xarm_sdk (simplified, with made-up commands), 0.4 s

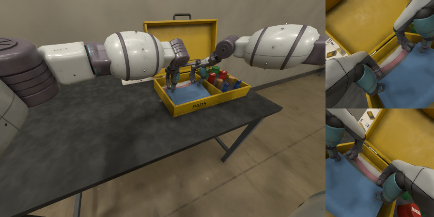R 781 -479 78, -1 -1 -100, 98 22 -1, 25, tips 22 35 153, 30 81 154, 6 81 154. L 780 -302 77, 0 0 -100, -98 20 0, 25, tips 21 -35 154, 30 -81 154, 6 -81 154. Base. Head -22 42. Camera 256 -31 435, 69 -28 -67, -37 -93 0
right.set_servo_cartesian([781.1, -479.4, 77.8, -179.3, 0.3, 102.7])
right.set_gripper_position(180)
right.move_thumb(21.5, 35.1, 153.5)
right.move_index(29.9, 80.5, 154.5)
right.move_middle(5.9, 80.9, 154.4)
left.set_servo_cartesian([779.6, -302.0, 77.1, -179.9, 0.1, -101.5])
left.set_gripper_position(180)
left.move_thumb(21.2, -35.1, 153.6)
left.move_index(29.9, -80.6, 154.4)
left.move_middle(5.9, -80.7, 154.3)
base.move(0.0, 0.0, 0.0)
head.move(-22.0, 42.1)

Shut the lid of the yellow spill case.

right.set_servo_cartesian([779.9, -479.4, 95.5, -179.3, 0.3, 102.7])
right.set_gripper_position(178)
right.move_thumb(21.5, 35.1, 153.4)
right.move_index(30.0, 80.7, 154.5)
right.move_middle(5.9, 81.4, 154.3)
left.set_servo_cartesian([778.3, -302.7, 96.2, -179.7, 0.1, -101.6])
left.set_gripper_position(177)
left.move_thumb(21.1, -35.4, 153.5)
left.move_index(29.8, -81.1, 154.9)
left.move_middle(6.0, -80.9, 154.5)
base.move(0.0, 0.2, 0.0)
head.move(-21.9, 42.1)
